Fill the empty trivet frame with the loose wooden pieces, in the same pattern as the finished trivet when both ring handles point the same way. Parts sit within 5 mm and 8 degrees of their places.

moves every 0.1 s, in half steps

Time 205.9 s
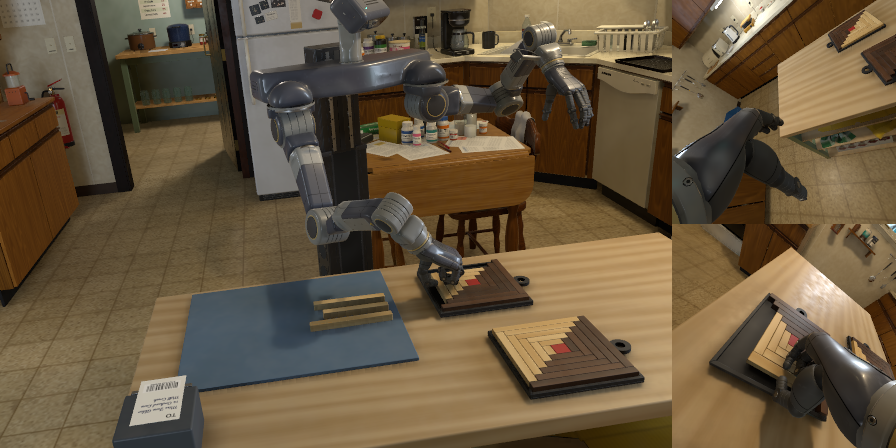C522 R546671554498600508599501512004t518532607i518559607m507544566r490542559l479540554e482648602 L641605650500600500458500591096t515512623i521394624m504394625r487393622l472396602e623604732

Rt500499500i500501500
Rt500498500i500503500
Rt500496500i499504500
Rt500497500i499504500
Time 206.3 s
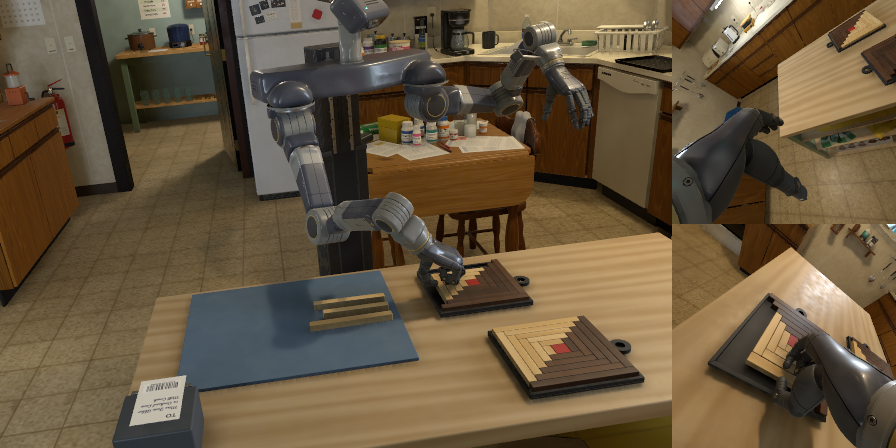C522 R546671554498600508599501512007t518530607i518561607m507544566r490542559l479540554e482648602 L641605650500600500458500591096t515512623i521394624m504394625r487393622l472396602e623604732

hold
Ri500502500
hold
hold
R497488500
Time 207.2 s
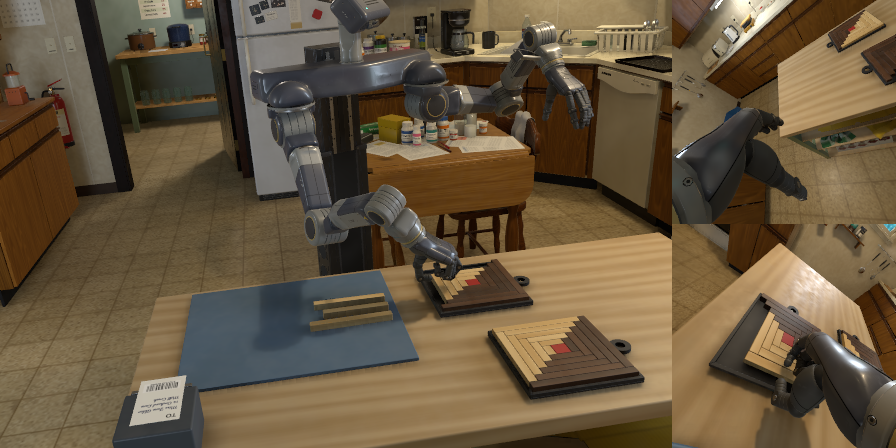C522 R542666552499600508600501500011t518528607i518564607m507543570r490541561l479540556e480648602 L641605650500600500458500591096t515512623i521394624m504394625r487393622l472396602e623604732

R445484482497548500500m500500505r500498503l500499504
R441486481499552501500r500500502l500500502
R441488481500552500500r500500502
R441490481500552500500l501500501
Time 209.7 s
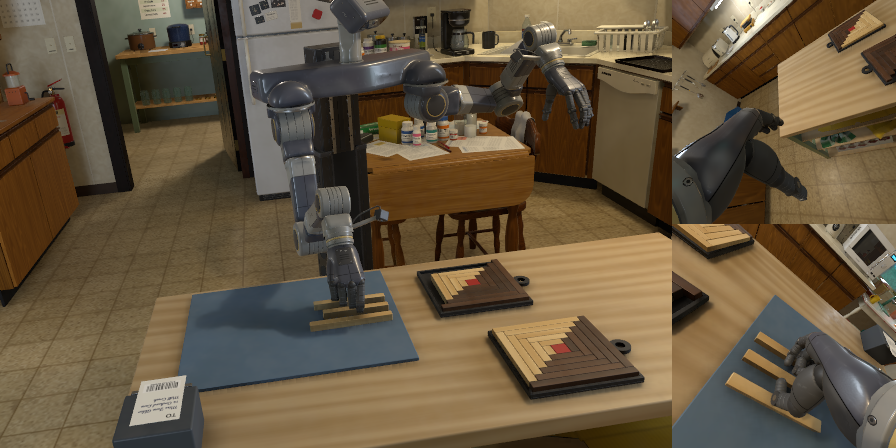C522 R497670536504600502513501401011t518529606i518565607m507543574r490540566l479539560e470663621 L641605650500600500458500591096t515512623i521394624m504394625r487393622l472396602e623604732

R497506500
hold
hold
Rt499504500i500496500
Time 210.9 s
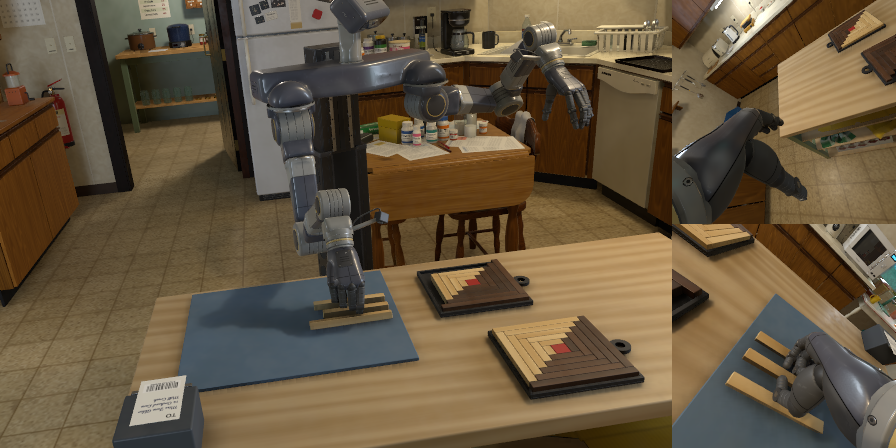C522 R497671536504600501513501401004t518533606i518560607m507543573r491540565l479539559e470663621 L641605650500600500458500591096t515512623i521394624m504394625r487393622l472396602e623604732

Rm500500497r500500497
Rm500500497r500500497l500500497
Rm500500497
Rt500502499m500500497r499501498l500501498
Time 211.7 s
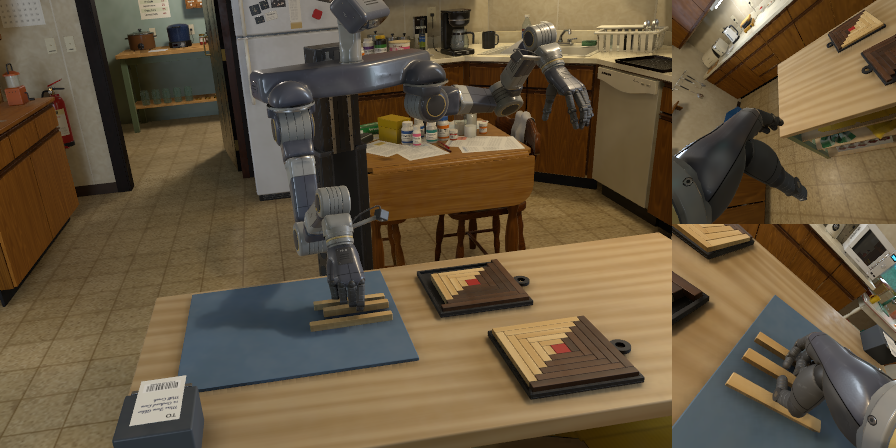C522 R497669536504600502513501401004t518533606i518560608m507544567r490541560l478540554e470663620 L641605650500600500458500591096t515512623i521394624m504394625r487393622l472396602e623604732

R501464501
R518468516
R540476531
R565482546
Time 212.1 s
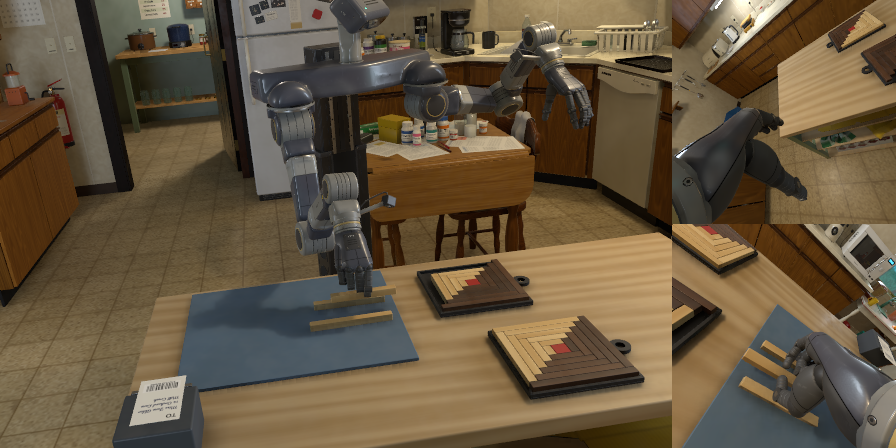C522 R504663540504600501513501401004t518533606i518560608m507544567r490541559l478541554e472662618 L641604650500600500458500591096t515512623i521394624m504394625r487393622l472396602e623604732

R586486560e517502509
R592488567
R591490568500500497500
R592494567
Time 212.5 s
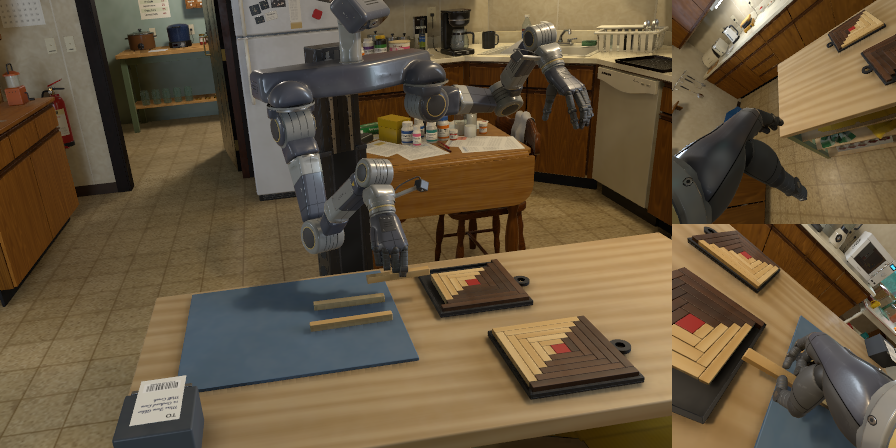C522 R522661553505600501513500401004t518533606i518560608m507544567r490541559l478541554e477662621 L641605650500600500458500591096t515512623i521394624m504394625r487393622l472396602e623604732

R592498567
R592500567
R591504566501498499500
R585506563
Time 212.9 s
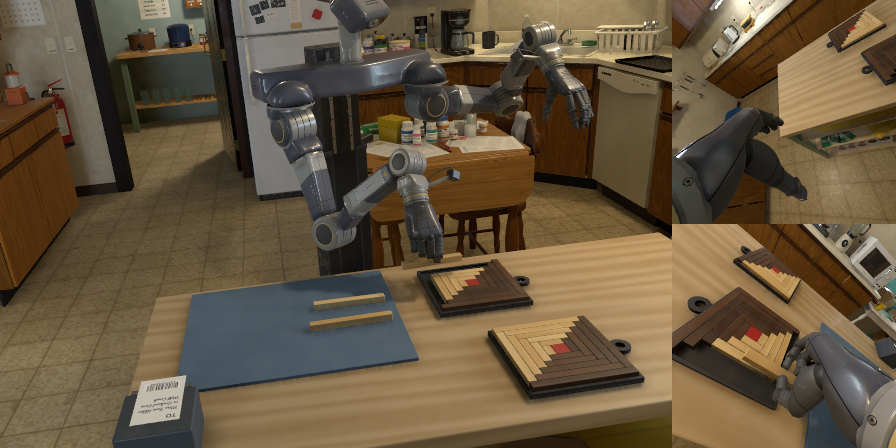C522 R546661570505600501513501401004t518533606i518560608m507544567r490541559l478541554e485661623 L641605650500600500458500591096t515512623i521394624m504394625r487393622l472396602e623604732

R577508557
R561512545
R540510531
R519506518
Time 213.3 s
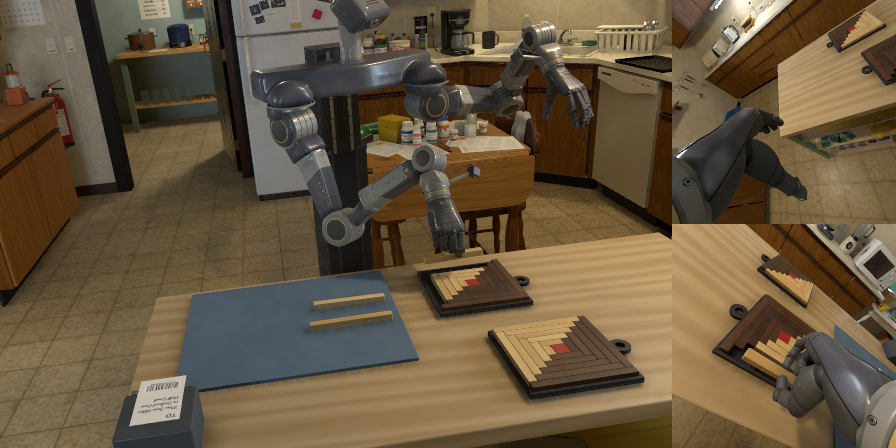C522 R558663579505600501513501401004t518533606i518560608m507544567r490541559l478541554e491659624 L641605650500600500458500591096t515512623i521394624m504394625r487393622l472396602e623604732

hold
hold
hold
hold
hold
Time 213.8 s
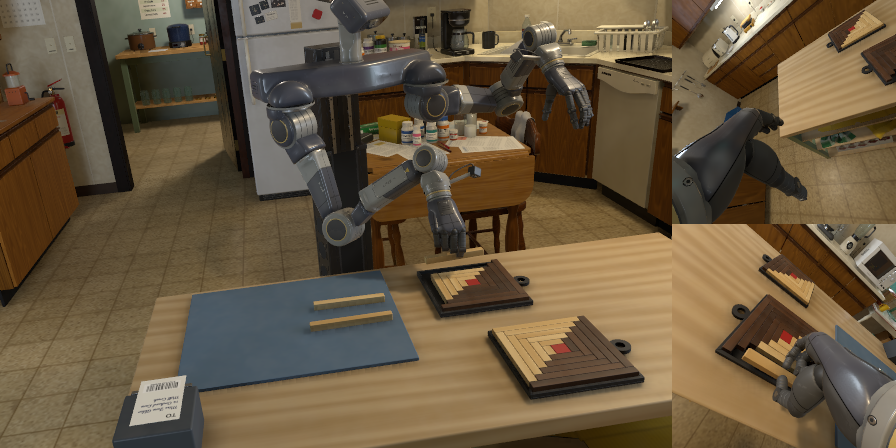C522 R558664579505600502514501401004t518533606i518560608m507544567r490541559l478541554e491659624 L641605650500600500458500591096t515512623i521394624m504394625r487393622l472396602e623604732

R499514482499502501500
R500528467497502503500
R499528476
R499522490
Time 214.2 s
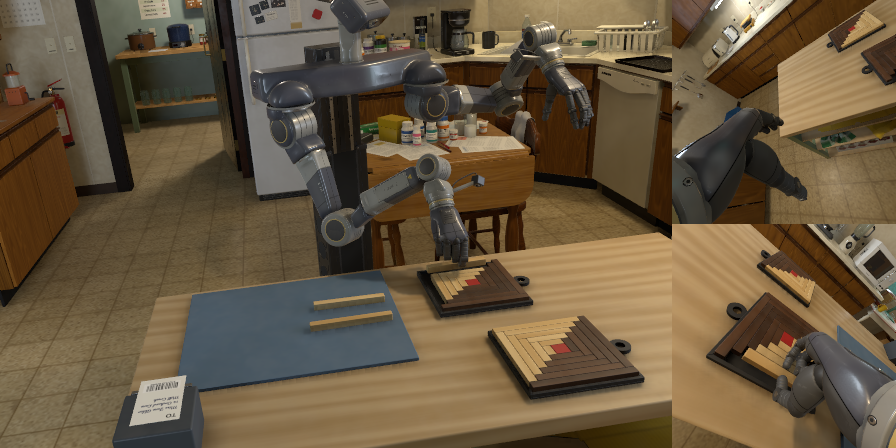C522 R559668574504600501513500401004t518533606i518560608m507544567r490541559l478541554e490659624 L641605650500600500458500591096t515512623i521394624m504394625r487393622l472396602e623604732

R502514496
R503508494
R504502493
R503500494t500502499i500497499
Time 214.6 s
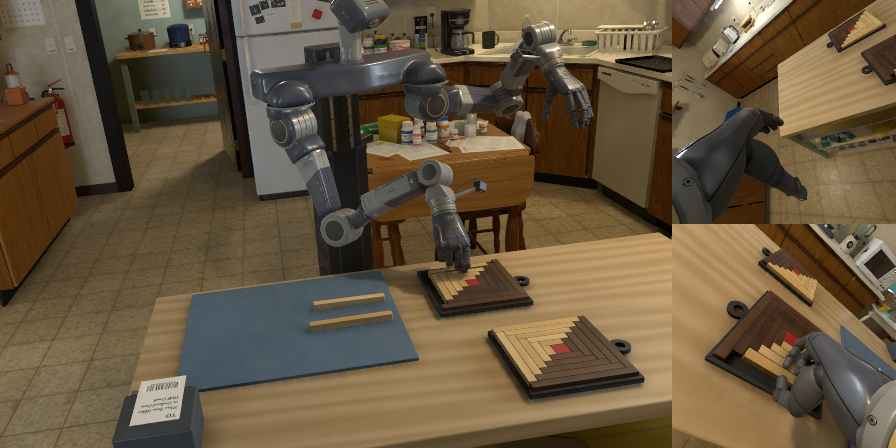C522 R560671573504600500513500401004t518533606i518560608m507544567r490541559l478541554e490659624 L641605650500600500458500591096t515512623i521394624m504394625r487393622l472396602e623604732

R500500497t500501500i500499500
Rt500499500i500501500
R499500499t500498500i500503500
Rt500496501i499505500
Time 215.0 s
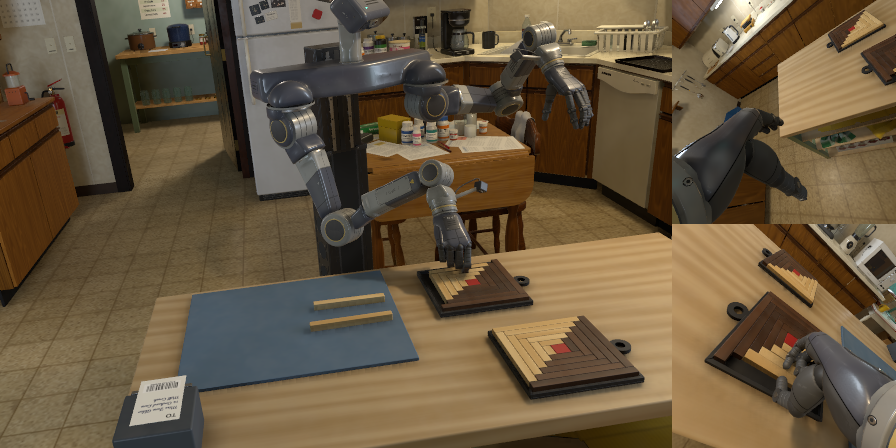C522 R560671573504600500513500401006t518531607i518560607m507544567r490541559l478541554e490659624 L641605650500600500458500591096t515512623i521394624m504394625r487393622l472396602e623604732

Rt500497499
Ri500503500
Rt500500499
hold
hold
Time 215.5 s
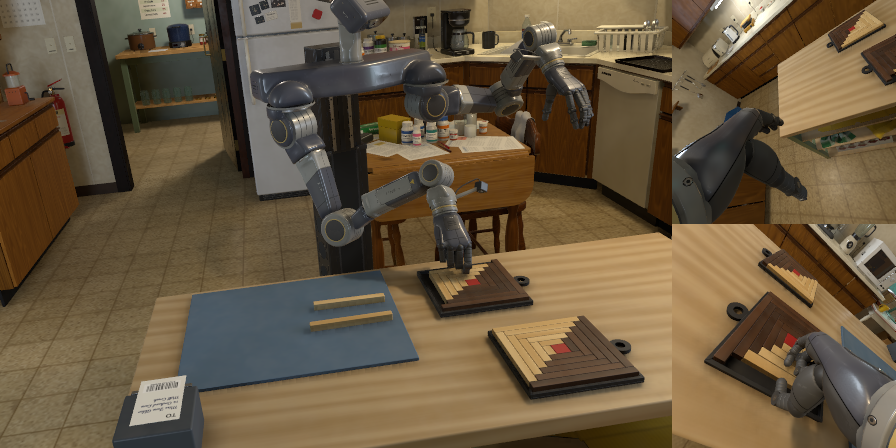C522 R560671573504600500513500401011t518529606i518564607m507544567r490541559l478541554e490659624 L641605650500600500458500591096t515512623i521394624m504394625r487393622l472396602e623604732

R499490501
R494480500
R476476492m500499503r500500502l500500502
R451478483m500499505r500498503l501498503
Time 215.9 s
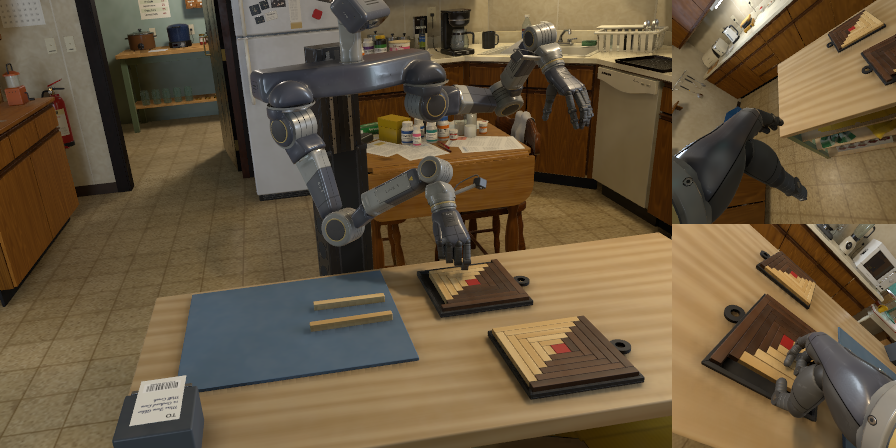C522 R559668572504600500513500401011t518529606i518564607m507544567r490541559l478541554e490659623 L641605650500600500458500591096t515512623i521394624m504394625r487393622l472396602e623604732

R423480470m500500506r500498503
R402482462m500500504r500499503l501499503
R395484461i499500500m500500503
R394488459500502500500r500500502l500500502
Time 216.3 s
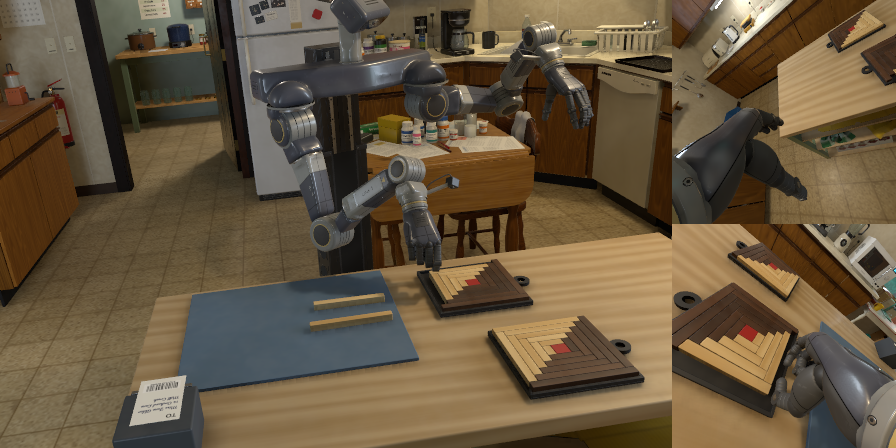C522 R539664564505600500513500401010t518529606i518564607m507543573r490540564l479539558e482662624 L641604650500600500458500591096t515512623i521394624m504394625r487393622l472396602e623604732

R395492461r500500502l500500502
R395494461
R395498458
R395502458r500501501
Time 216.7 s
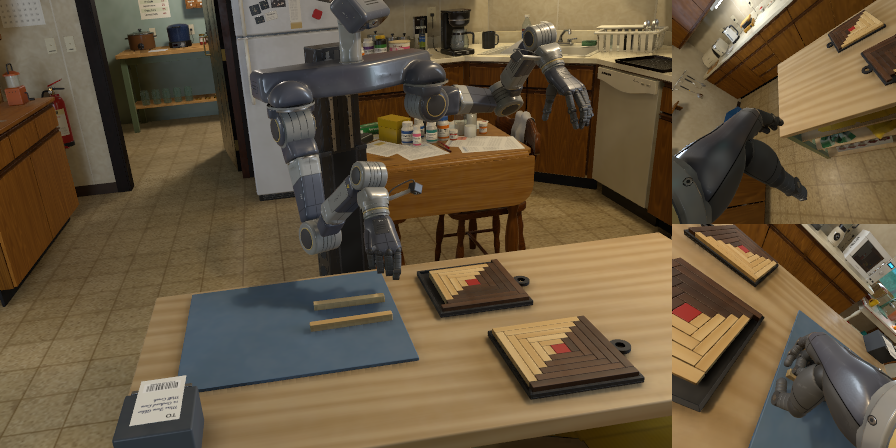C522 R516663554505600500512500401010t518529606i518565607m507543574r490540565l479539560e474664625 L641605650500600500458500591096t515512623i521394624m504394625r487393622l472396602e623604732

R402504462
R412506467
R430510475
R450510481
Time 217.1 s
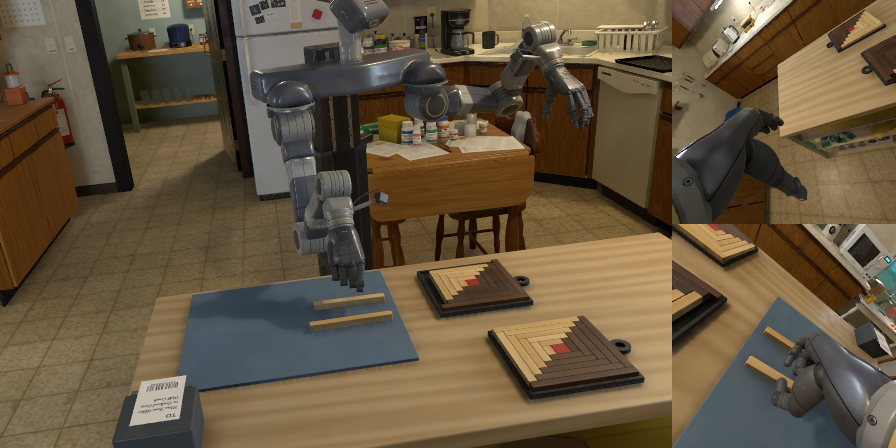C522 R497664546504600501512500401010t518529606i518565607m507543574r490540566l479539560e469665625 L641605650500600500458500591096t515512623i521394624m504394625r487393622l472396602e623604732

R472506490
hold
hold
hold
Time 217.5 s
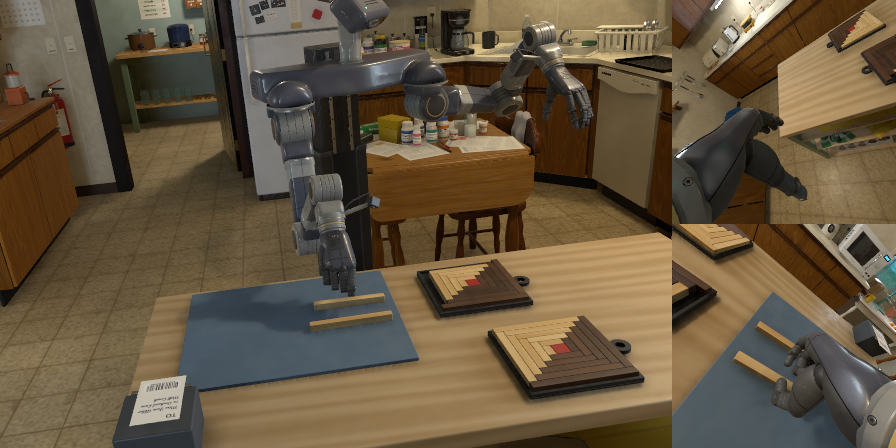C522 R494665545504600500512500401010t518529606i518565607m507543574r490540566l479539560e468665625 L641605650500600500458500591096t515512623i521394624m504394625r487393622l472396602e623604732

R501514504500502500500
R501526504
R500526503
R501518501
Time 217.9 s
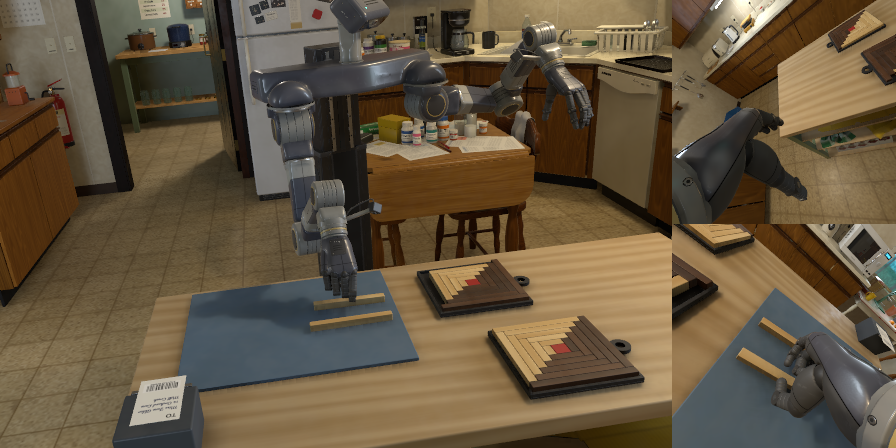C522 R494669545504600500511500401010t518529606i518565607m507543574r490540566l479539560e468666628 L641605650500600500458500591096t515512623i521394624m504394625r487393622l472396602e623604732

R499512501
R497506500
hold
hold
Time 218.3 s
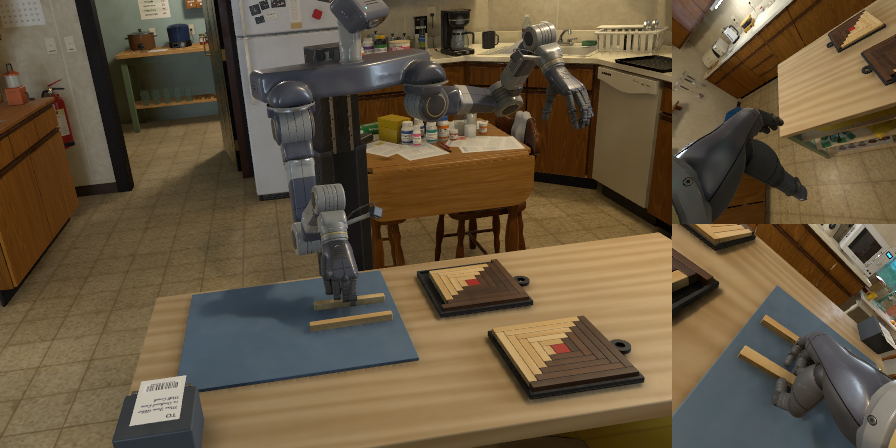C522 R494671545504600500511500401010t518529606i518565607m507543574r490540566l479539560e468667630 L641605650500600500458500591096t515512623i521394624m504394625r487393622l472396602e623604732

Rt500504500i501496500
Rt500505500
Ri501495500
Ri500495500
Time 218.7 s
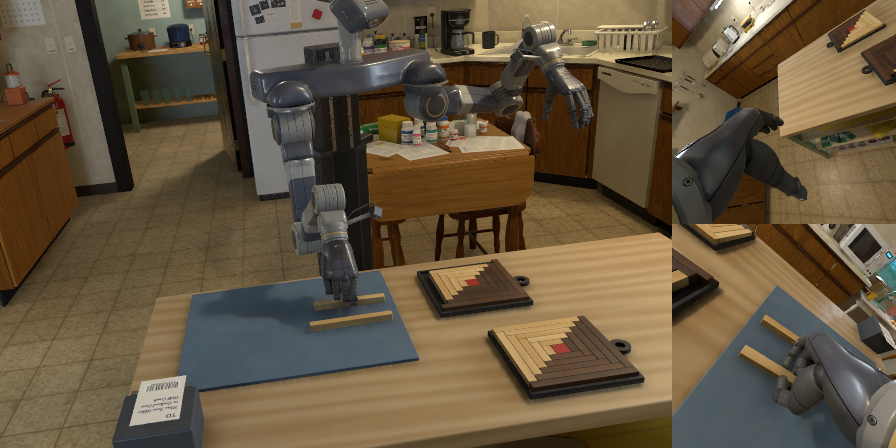C522 R494671545504600500511500401004t518533607i518560608m507543574r490540566l479539560e468667630 L641605650500600500458500591096t515512623i521394624m504394625r487393622l472396602e623604732

hold
Rt500499499i500499499r500500499l500500499
Rt500501498i500498498m500500497r500500497l500500497
hold
Rt500504499i500497499m500500497r500500497
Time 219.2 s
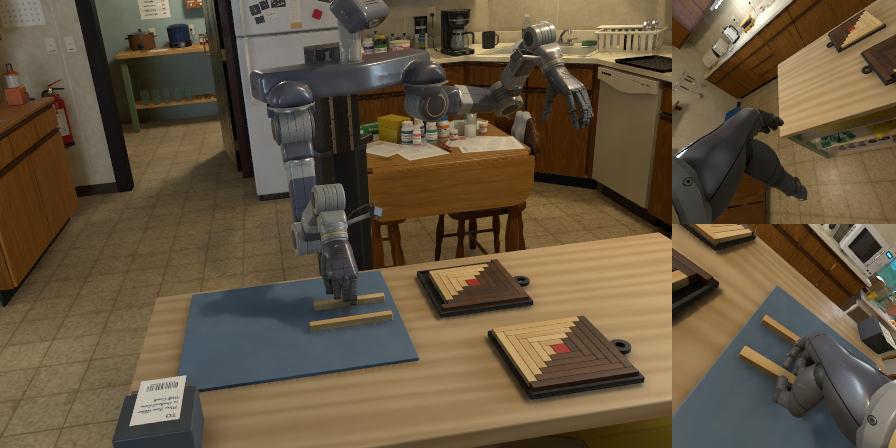C522 R494671545504600500511500401004t518532606i518560607m507543571r490540563l478539557e468667630 L641605650500600500458500591096t515512623i521394624m504394625r487393622l472396602e623604732

Rt500503499m500500497r500500497l501501498
Rm500500497l501501498
R499498501m500500497r500500497l501501498
R499492501
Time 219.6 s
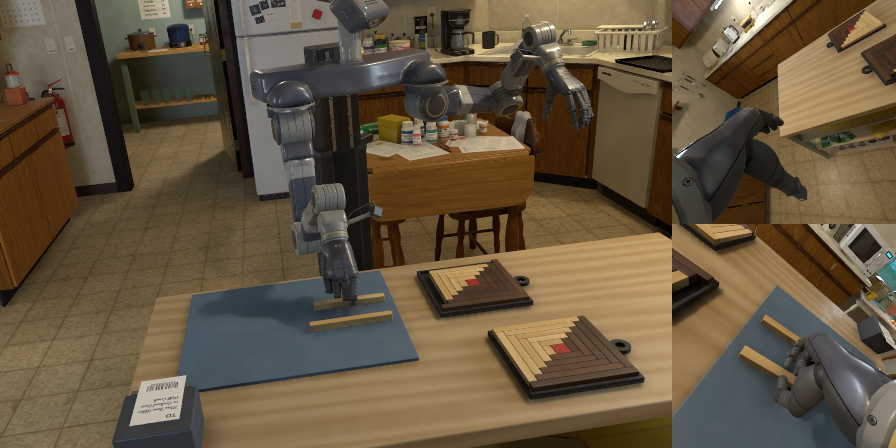C522 R494671546504600501511500401004t518533606i518560608m507543568r490540560l479540555e468667629 L641605650500600500458500591096t515512623i521394624m504394625r487393622l472396602e623604732

R499484501m500501498r500501498l500501498
R499472501
R499466501500498500500
R507472502500488500500
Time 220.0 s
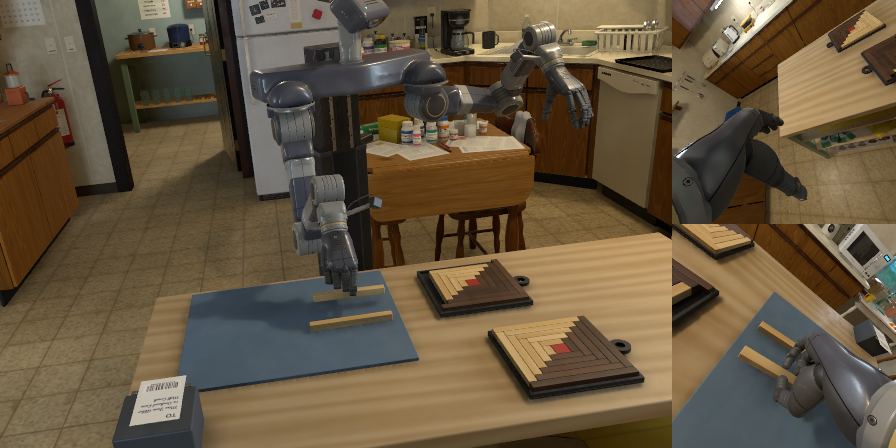C522 R495665546504600500513500401004t518533606i518560608m507544566r490541559l479541553e469666626 L641605650500600500458500591096t515512623i521394624m504394625r487393622l472396602e623604732

R518480505500476500500e495492480
R532484508501464499500
R541486509501452499500
R546488509501448499500
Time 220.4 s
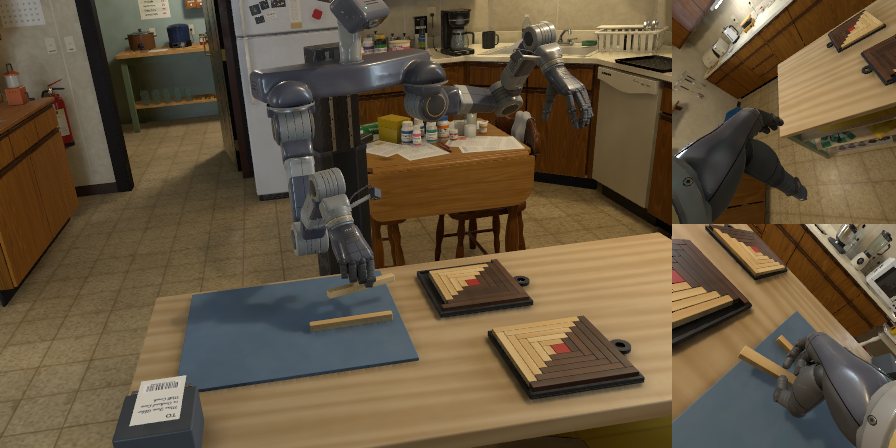C522 R503662547504600502542500409004t518533606i518560608m507544566r490541559l479541553e468664622 L641605650500600500458500591096t515512623i521394624m504394625r487393622l472396602e623604732

R545490510501448499500
R545492510500446500500
R545494510499446499500
R546496512500448497500
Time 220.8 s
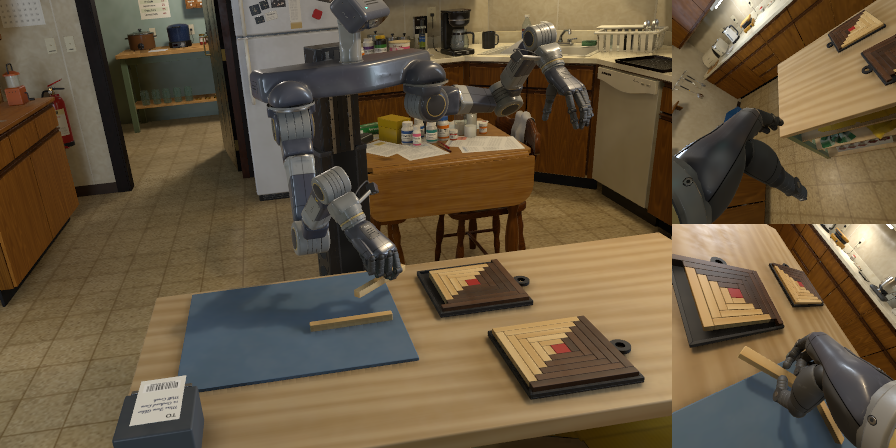C522 R512661549503600504572501430004t518533606i518560608m507544566r490541559l479541553e469661616 L641605650500600500458500591096t515512623i521394624m504394625r487393622l472396602e623604732

R548498510501448499500
R546500509501448499500
R545500510501448499500
R545502510501448499500
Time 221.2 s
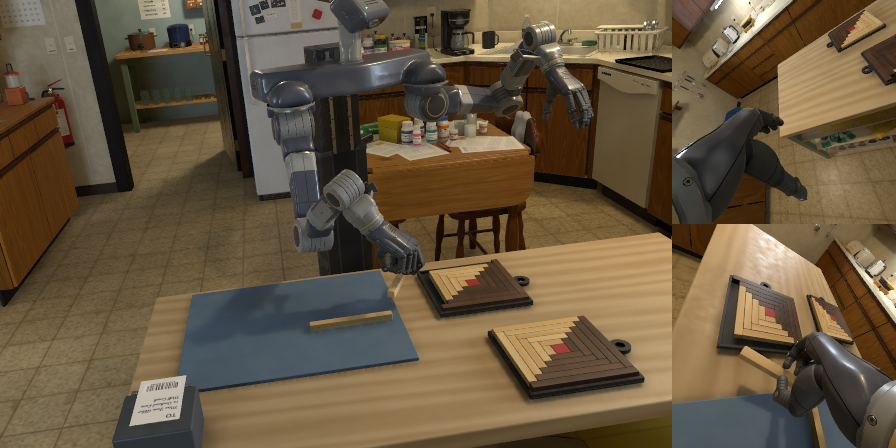C522 R525661552501600506595501469004t518533606i518560608m507544566r490541559l479541553e471656609 L641605650500600500458500591096t515512623i521394624m504394625r487393622l472396602e623604732

R545504510500448497500
R542506510500452497500
R538508508500456500500
R529510508500466500500
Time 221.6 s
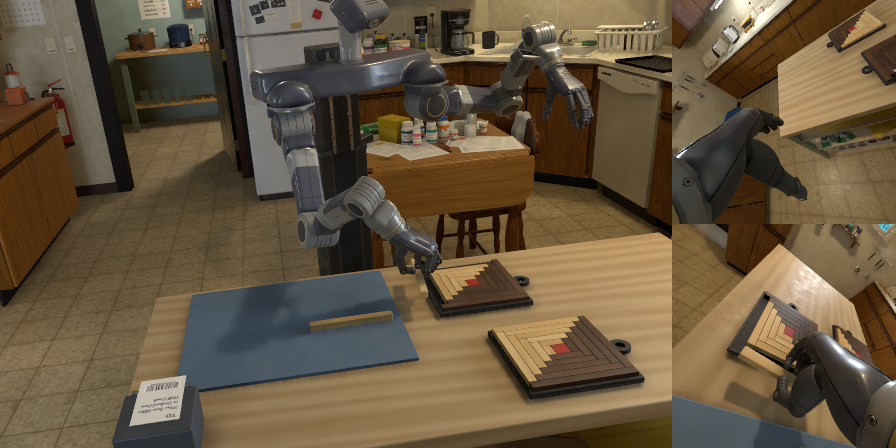C522 R534663554499600506600501505004t518533606i518560608m507544566r490541559l479541553e475650603 L641605650500600500458500591096t515512623i521394624m504394625r487393622l472396602e623604732

R520510506500476497500
R508504503500488497500
hold
hold
hold
